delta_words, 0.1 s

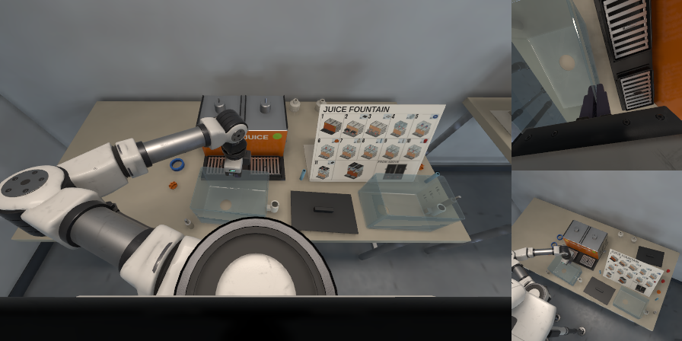R -61 591 359, 0 100 1, 9 -1 100, 3. Base. Head 0 58. Camera 725, 0 85 53, 100 0 0

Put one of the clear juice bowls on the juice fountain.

R up 36 near 1 tipaway 0 close 3 B500500500 E500500
